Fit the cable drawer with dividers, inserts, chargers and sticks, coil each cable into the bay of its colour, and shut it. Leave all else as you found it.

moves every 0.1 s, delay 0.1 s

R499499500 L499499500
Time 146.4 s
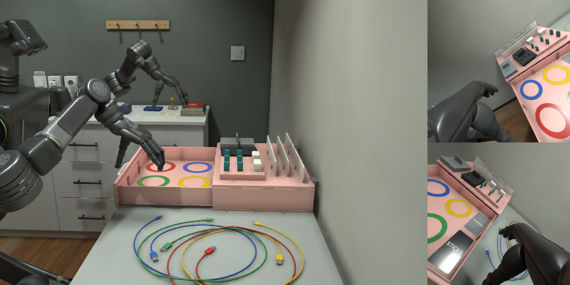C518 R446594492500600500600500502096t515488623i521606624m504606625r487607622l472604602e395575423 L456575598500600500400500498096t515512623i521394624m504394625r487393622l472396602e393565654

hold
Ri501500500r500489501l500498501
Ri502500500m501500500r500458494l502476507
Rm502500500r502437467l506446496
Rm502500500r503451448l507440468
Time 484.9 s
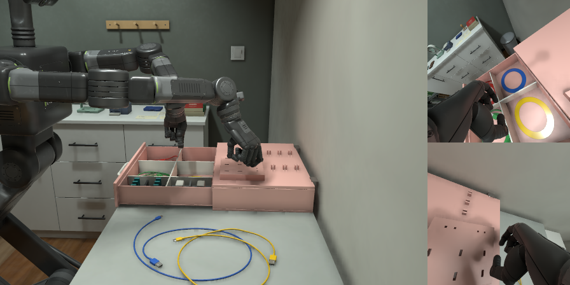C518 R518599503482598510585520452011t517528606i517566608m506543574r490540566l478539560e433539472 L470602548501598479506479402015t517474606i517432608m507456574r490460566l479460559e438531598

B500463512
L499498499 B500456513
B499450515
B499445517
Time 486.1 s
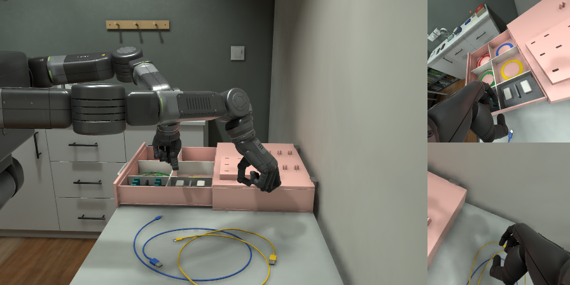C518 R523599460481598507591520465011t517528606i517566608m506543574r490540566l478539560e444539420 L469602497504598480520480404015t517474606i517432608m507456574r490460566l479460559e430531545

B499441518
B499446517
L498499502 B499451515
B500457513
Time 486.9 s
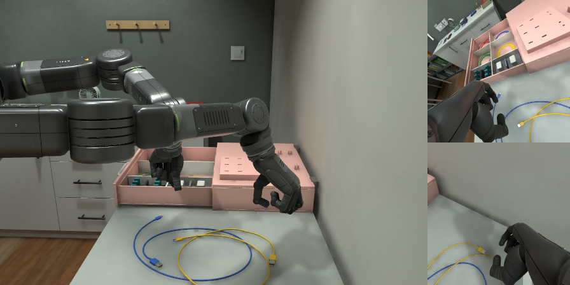C518 R530600434480598506594521474011t517528606i517566608m506543574r490540566l478539560e454539388 L473602467506598481529480406015t517474606i517432608m507456574r490460566l479460559e430531511

B500493502
hold
hold
hold
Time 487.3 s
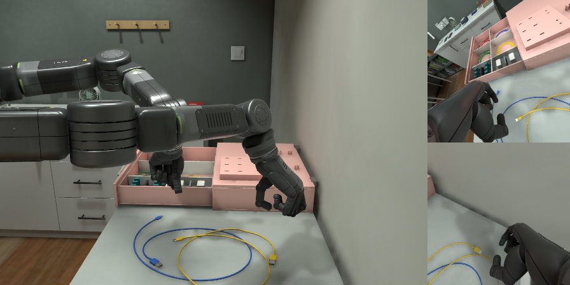C518 R530600432480598505594520474011t517528606i517566608m506543574r490540566l478539560e455539384 L473602464506598481530480407015t517474606i517432608m507456574r490460566l479460559e430531507

hold
hold
hold
hold
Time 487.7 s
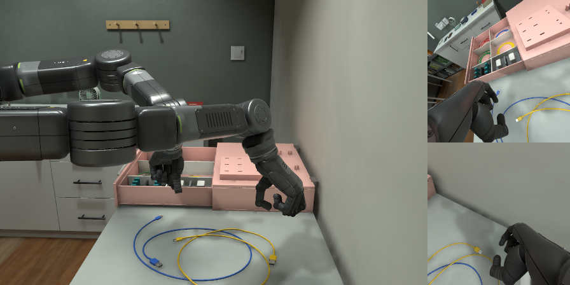C518 R530600432480598505594521474011t517528606i517566608m506543574r490540566l478539560e455539384 L473602464506598481530480407015t517474606i517432608m507456574r490460566l479460559e430531507

hold
R498504501499500498500 L499506501t500495500i501505500
R498511501499500496500 L498513502t500495498i501504498m500500499r500500499
R498522502498500494500 L498524503t500499500i500502500m499500500r500499500
R498530503498500491500 L498529504t500499499i500503499
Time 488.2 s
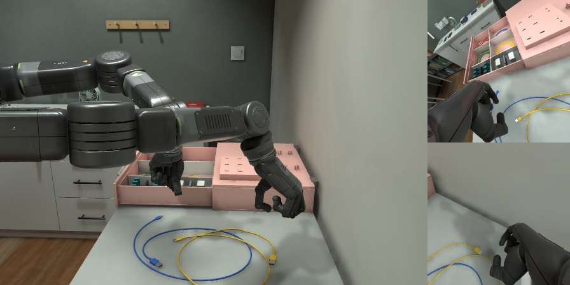C518 R530602432482598505595518474011t517528606i517566608m506543574r490540566l478539560e455540384 L473605464506598481530480407009t517471606i518436607m507456574r490460566l479460559e430533507

R498535504498500490500 L499527504t501493498i502509497m500500498r500500498l500500498
R498533503498500490500 L499519503t500499501i500501501m500500501r500501500l500500501
R498526503498500492500 L499510501t500496499i500504499m500500499r500500499l500501500
R498518503498500494500 Lt500503502i499496502m500500501r500500501l500500501
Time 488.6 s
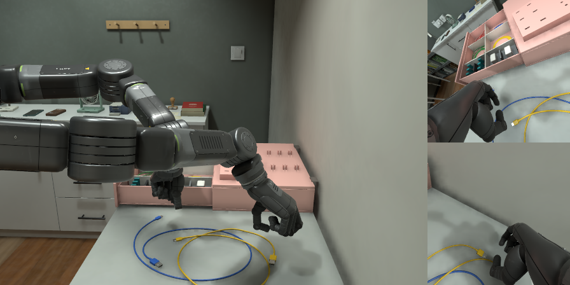C518 R531616433496600501596504474011t517528606i517566608m506543574r490540566l478539560e455547383 L473616465506598481530480407004t518467605i519440607m506456573r490460565l479461559e430539507

R498508502 Lt500502501m500500501
L498498501500499500500
R499499500
L499499500
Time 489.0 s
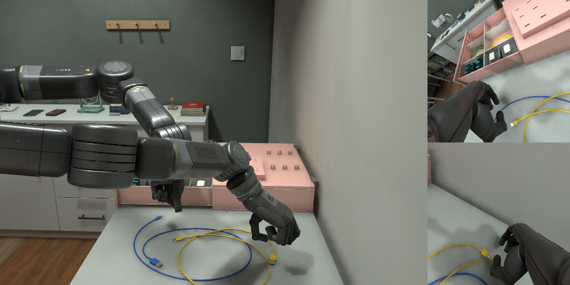C518 R531620434500600500596500474011t517528606i517566608m506543574r490540566l478539560e455548384 L473616465506598481530480407006t518469606i518437608m506456574r490460566l478461559e430539507

hold
L499499500
R499500501501501499500
R499502502501504499500
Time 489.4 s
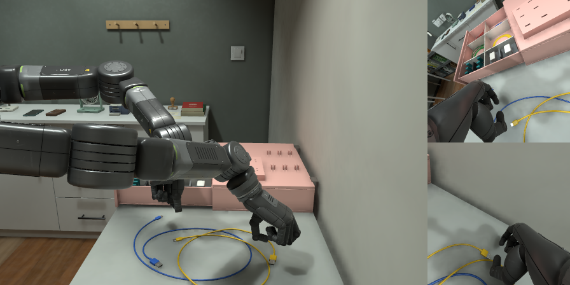C518 R531620433500600500596500474011t517528606i517566608m506543574r490540566l478539560e455548384 L473616465506598481531480407007t518469606i518437608m506456574r490460566l478461559e430539507

R500506504502510498500
R501510506503516497500
R502514507504518497500
R501518507504518497500
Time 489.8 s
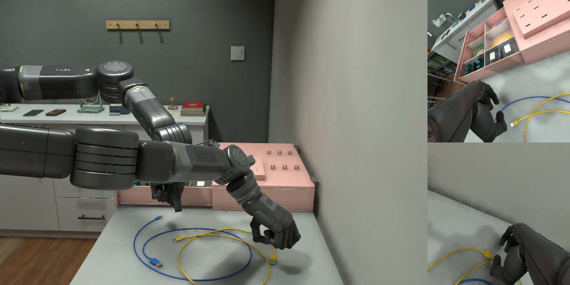C518 R531623435503600503591499459011t517528606i517566608m506543574r490540566l478539560e454550388 L473616465506598481531480407007t518469606i518437608m506456574r490460566l478461559e430539507

R501519506503514497500
R500519504502509498500
R500516501501504499500
R499512500
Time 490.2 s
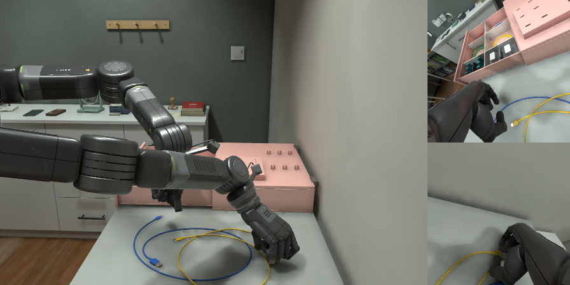C518 R532631437506600506583498444011t517528606i517566608m506543574r490540566l478539560e451557398 L473616466506598481531480407007t518469606i518437608m506456574r490460566l478461559e430539507

R498507500
hold
hold
hold
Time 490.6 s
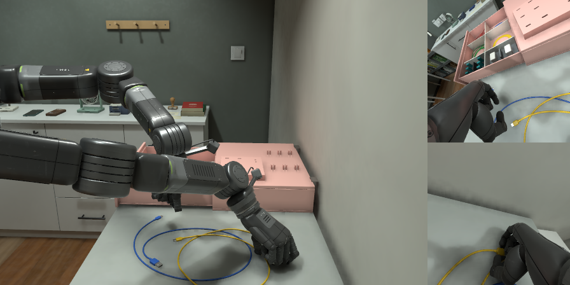C518 R532633437506600507583498444011t517529606i517566608m506543574r490540566l478539560e450559400 L473616466506598481531480407007t518469606i518437608m506456574r490460566l478461559e430539507

Rt500504501i500495500
hold
Ri501495500
Rt501503500i501495500
Ri501495500
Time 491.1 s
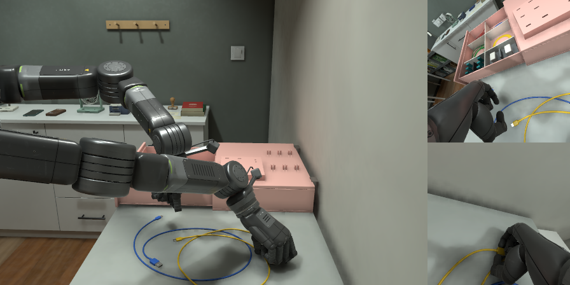C518 R532633438506600507583498444006t517531607i518561608m506543574r490540566l478539560e450559401 L473616466506598481531480407007t518469606i518437608m506456574r490460566l478461559e430539507

Rt501502499i500497499
Rt502510495i502490494m500500497r500500498l501500498
Rt502518491i503484490r500500497
Rt502519490i504482489m500500497r500500497l501500497
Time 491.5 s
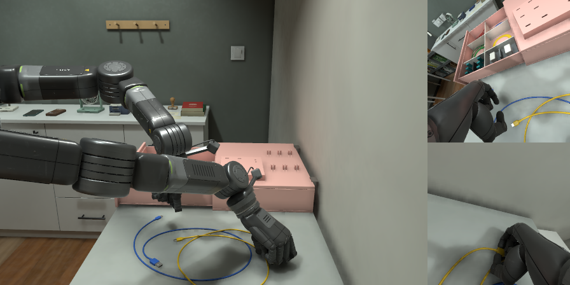C518 R532634438507600507583498444004t518532606i519559608m506543572r490540564l479539558e450559401 L473616465506598481531480407007t518469606i518437608m506456574r490460566l478461559e430539507

Rm500500497r500500497
Rm500500497r500500497l501500497
Ri504482489m500500497r500500497
Rm500500497r500500497l500500498
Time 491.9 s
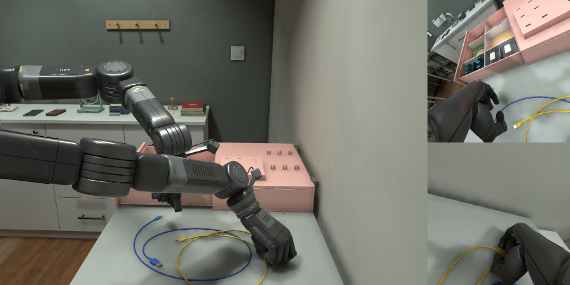C518 R532633438507600507583498444004t518533606i518559608m507543568r491540560l480539555e450559401 L473616465506598481531480407007t518469606i518437608m506456574r490460566l478461559e430539507

Rt501519490m500500497r500501497l500500498
R499500499
R499497499m500500497l500501498
R499492498m500501498r499501499
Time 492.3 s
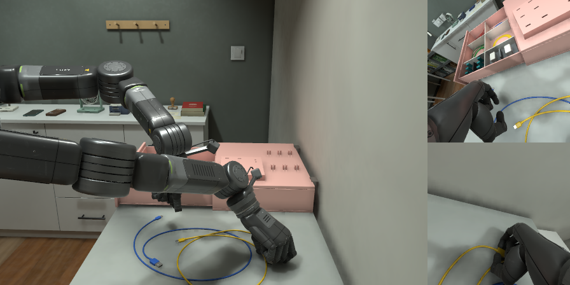C518 R532633438507600507583498444003t518533606i518559608m507543565r491541558l479539553e450559401 L473616466506598481531480407007t518469606i518437608m506456574r490460566l478461559e430539507

R499483496500499501500
R500472493501496503500 L499499499
R500463489501491507500t502519489i504481488m500501499r500501499l500501499 L498501495502500501500
R501457484501488510500 L498503489506501502500
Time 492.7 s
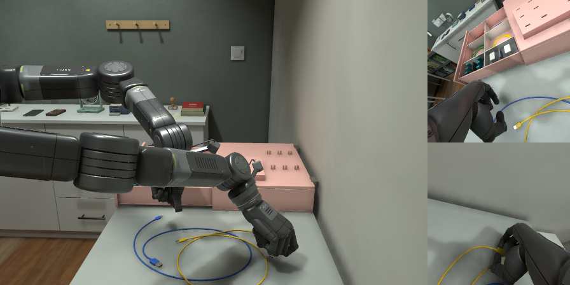C518 R533624435502600507586502449004t518533607i518559609m507545563r490542557l479540552e453553393 L473616465506598481531480407007t518469606i518437608m506456574r490460566l478461559e430539506

R501455481501485513500 L497505482510501503500e505514467
R502458480501485513500 L497506478512500503500e504519460
R501467484501487511500 L497507479511500503500e502520461
R500478490500491507500 L497505485508500503500e500515469
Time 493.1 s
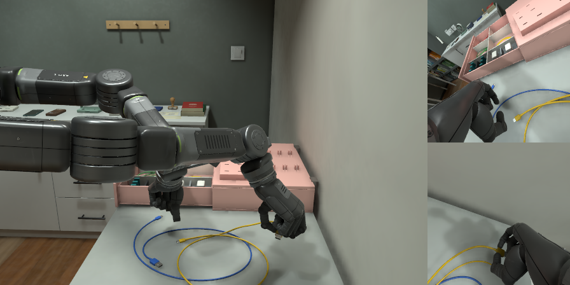C518 R533610429486599508592516464004t518533607i518559609m507545563r490542556l478541551e455545385 L472619459502600494531493405007t518469606i518437608m506456574r490460566l478461559e432543496

R499488496 L498502493505500502500e499510482
L498500498
R498498501500500500500
L499499501
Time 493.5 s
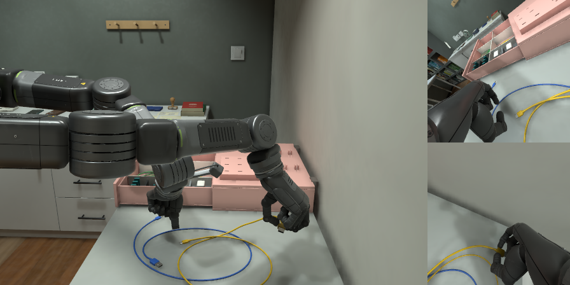C518 R533606427481598507593520469004t518533607i518559609m507545563r490542556l478541551e455543384 L471620456500600500531500405007t518469606i518437608m506456574r490460566l478461559e432548488

hold
R499499500 L502499499500499499500
L507499497500497499500
L511499495500495499500e498509483
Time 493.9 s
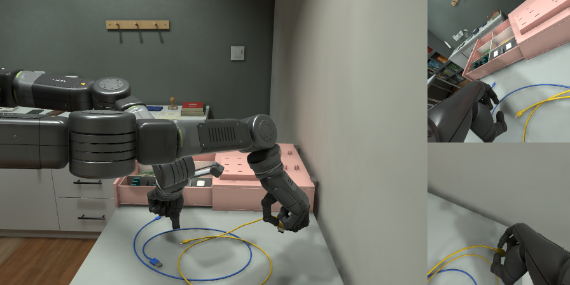C518 R533606427481598507593520469004t518533607i518559609m507545563r490542556l478541551e455543383 L472620456500600500532500405007t518469606i518437608m506456574r490460566l478461559e432548487

L513499494500494499500e497511479
L509499496500495499500e497509483
L504499498
hold
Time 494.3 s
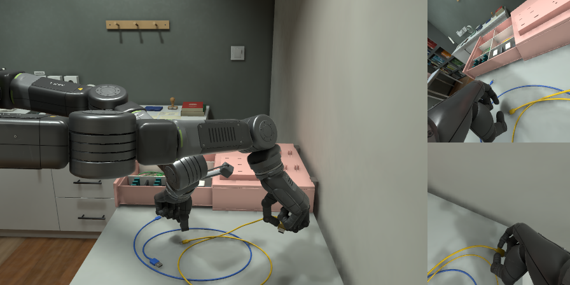C518 R533606427481598507593520469004t518533607i518559609m507545563r490542556l478541551e455543384 L477620453501600500538500408007t518469606i518437608m506456574r490460566l478461559e431551480

hold
hold
L500505501501502499500
L501512502502504497500e498514498
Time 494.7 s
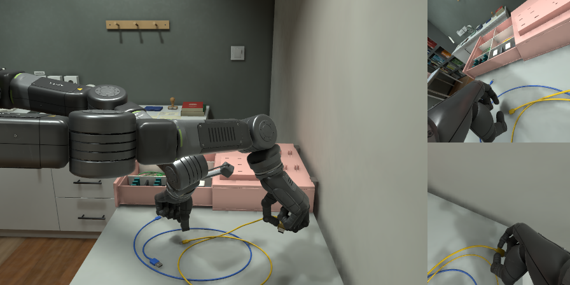C518 R533606427481598507593520469004t518533607i518559609m507545563r490542556l478541551e455543384 L477620454502600500537500407007t518469606i518437608m506456574r490460566l478461559e431551480

L502520502503505496500e495521498
L502524503503505496500e494524497
L502524502502504496500e494522495
L500521501e494520495
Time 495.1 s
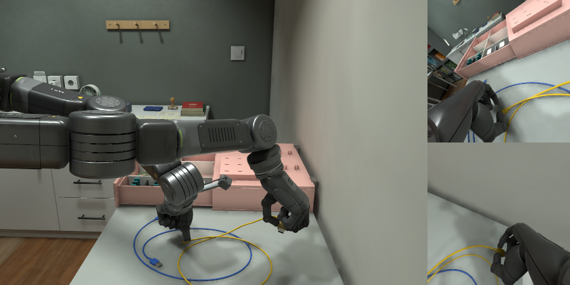C518 R533606427481598507593520469004t518533607i518559609m507545563r490542556l478541551e455543384 L479629454506600504531502405007t518469606i518437608m506456574r490460566l478461559e429560479

L499515501500501499500
L499509501
L499504501
hold
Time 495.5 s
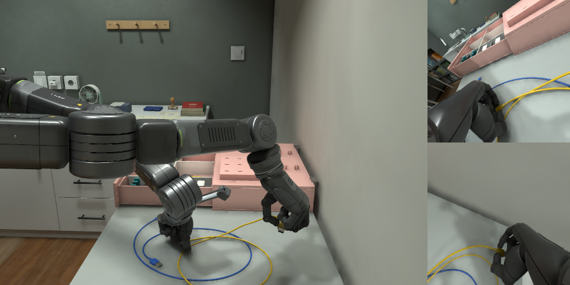C518 R533606427481598507593520469004t518533607i518559609m507545563r490542556l478541551e455543384 L479633454507600504531501405007t517468606i518437608m506456574r490460566l478461559e428563477

Lt500501501
hold
hold
L499501501t500496501i500505501
hold
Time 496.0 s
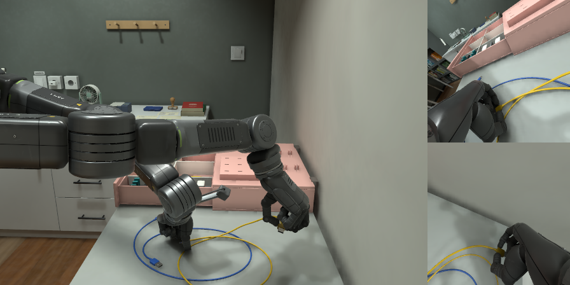C518 R533606427481598507593520469004t518533607i518559609m507545563r490542556l478541551e455543384 L479633454508600504531501405006t517468606i518437608m506456574r490460566l478461559e428563477

L498501501i500505500
Lt501497500i501505500
L498501502t500499500i500503500
Lt501498498i501504498m500500499
